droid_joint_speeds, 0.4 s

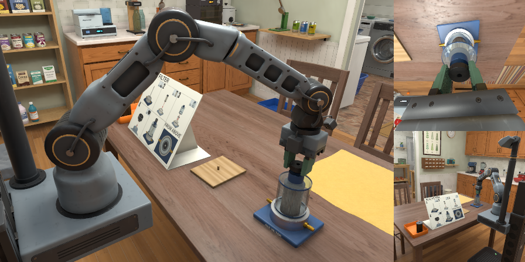R joints 29 38 82 0 60 143, 524 -253 945, 0 0 -100, 15 -99 0, 38. Torso joints 483. Base. Camera -45 -634 1358, 50 74 -45, 83 -56 0

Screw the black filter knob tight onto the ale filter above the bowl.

[0.00, 0.00, 0.00, 0.00, 0.00, 0.01, 0.48, 0.000, 0.000, 0.000, 0.000]
